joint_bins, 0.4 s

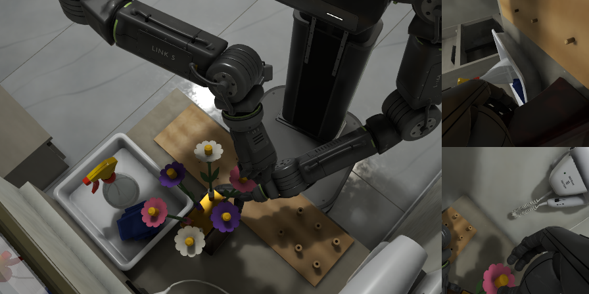R joints 96 22 -93 115 69 -65 25, 438 51 1122, 18 -21 -96, 36 92 -13, 28, tips 13 19 105, 20 59 105, 5 60 105, -8 34 55, -18 33 50. L joints 6 13 -39 85 48 -15 -109, 500 -8 830, 89 -8 -46, 8 100 -1, 57, tips 13 -1 104, 17 -70 105, 3 -72 106, -11 -72 102, -23 -86 87. Torso joints 834. Base. Camera 687 201 1912, -29 -25 -92, -52 85 -6

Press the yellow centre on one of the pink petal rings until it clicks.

128 128 128 128 128 128 128 87 128 128 128 128 128 128 128 128 128 128 128 128 128 128 128 128 128 128 128 128 128 128 126 128 117 128 128 132 127 128 130 127 128 134 128 128 130 129 128 128 128 128
